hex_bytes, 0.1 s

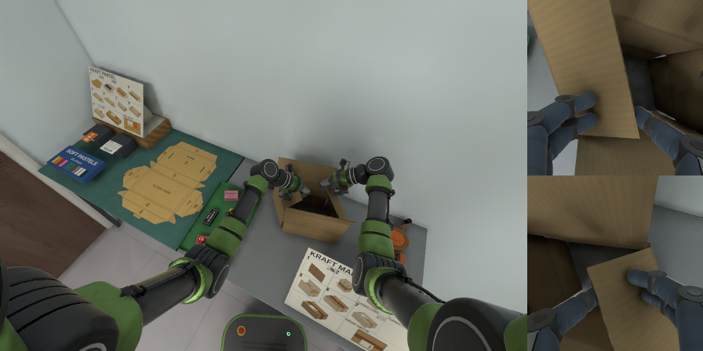R 266 792 511, -20 95 24, 98 22 -4, 26, tips 0 -15 142, 12 21 145, -12 35 146. L 131 795 481, 27 95 16, 96 -25 -14, 35, tips 0 25 145, 12 -29 145, -12 -26 145. Base. Camera 1033, 0 81 59, 100 0 0

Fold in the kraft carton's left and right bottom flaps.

800800800800800800E908007D8811800828808800829808800800800800800800D7880080E804800800800800800800800800800
